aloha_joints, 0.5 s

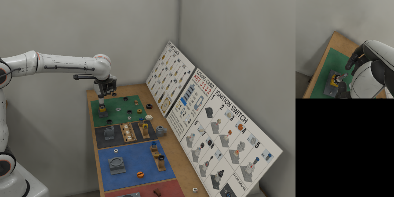R joints 13 6 101 21 67 -94, 612 10 72, 2 2 -100, 70 71 3, 22, tips 24 36 155, 24 97 156, 9 62 105, -14 58 93, -31 55 85. Torso joints 329. Base. Camera -207 -997 800, 66 57 -49, 64 -76 -1
[0.224, 0.105, 1.770, 0.374, 1.164, -1.641, 0.16, 0.024, 0.036, 0.155, 0.024, 0.097, 0.156, 0.009, 0.062, 0.105, -0.014, 0.058, 0.093, -0.031, 0.055, 0.085, 0.329, 0.000, 0.000, 0.000]

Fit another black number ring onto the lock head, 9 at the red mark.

[0.123, 0.186, 1.580, 0.281, 1.092, -1.305, 0.16, 0.024, 0.036, 0.155, 0.024, 0.096, 0.156, 0.009, 0.062, 0.105, -0.014, 0.057, 0.094, -0.030, 0.055, 0.084, 0.329, 0.000, 0.000, 0.000]
